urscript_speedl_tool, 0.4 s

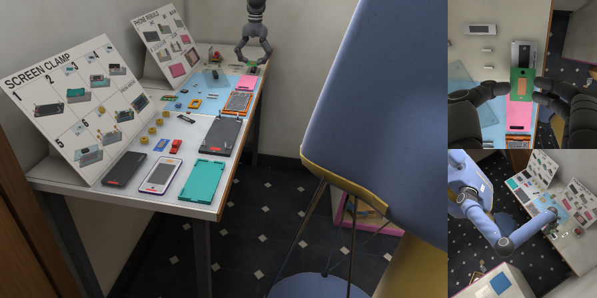R 131 448 1340, 0 100 -1, 97 0 -24, 38, tips 0 -32 159, 15 28 160, -15 28 160. Base. Camera 1366, 0 56 83, 100 0 0

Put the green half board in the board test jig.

speedl(in_tool([0.057, 0.002, 0.013, 0.00, 0.01, -0.02]), a=5)
rq_move(217)
set_thumb([0.000, 0.000, 0.000])
set_index([0.000, 0.000, 0.000])
set_middle([0.000, 0.000, 0.000])
set_base([0.000, 0.000, 0.000])
